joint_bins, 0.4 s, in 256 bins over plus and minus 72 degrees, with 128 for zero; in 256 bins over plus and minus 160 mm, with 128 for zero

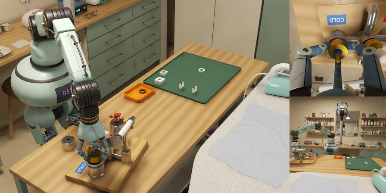R joints 30 58 55 3 64 -101, 576 -333 109, 0 1 -100, 34 94 1, 42, tips 0 -29 147, 26 16 147, -23 14 146. Torso joints 317. Base. Camera 1333 -1040 996, -51 67 -54, 81 59 -2

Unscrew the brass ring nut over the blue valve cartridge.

128 127 129 128 127 133 52 128 115 132 142 138 134 115 136 134 128 128 128 128
